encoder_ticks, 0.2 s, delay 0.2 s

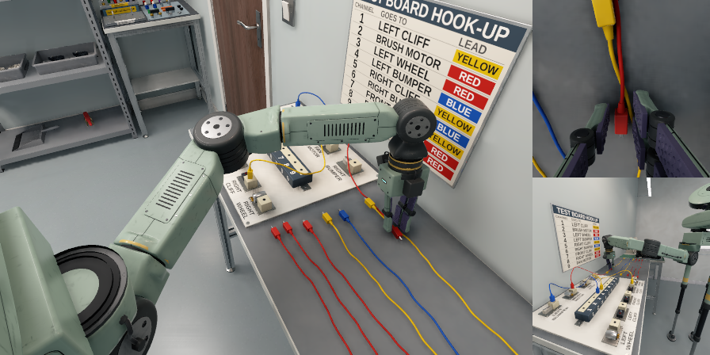R joints -32 103 89 76 68 91 -109, 804 -112 27, -8 -16 -98, 90 -43 0, 22. Torso joints 584. Base. Camera 292 -301 593, 46 59 -66, 77 -64 -4
1688,3220,3060,2908,2821,3082,803,22,584,0,0,2048

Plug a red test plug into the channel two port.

1688,3219,3061,2909,2822,3080,803,0,584,0,0,2048
